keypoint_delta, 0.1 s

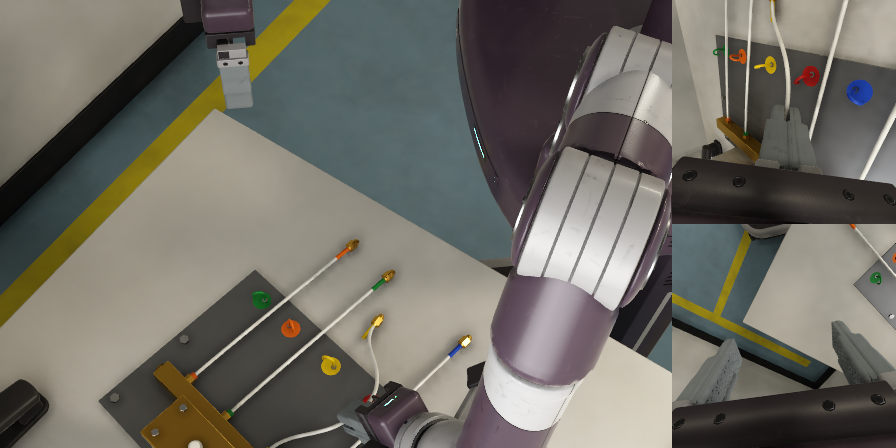R -111 798 704, 0 100 0, 10 0 -99, 94. L 19 958 355, -48 73 49, 45 68 -57, 3. Base. Camera 1008, 0 85 53, 100 0 0

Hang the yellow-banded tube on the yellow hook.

R500500501500500500500500500 L482475516521520480523531478 B500500500
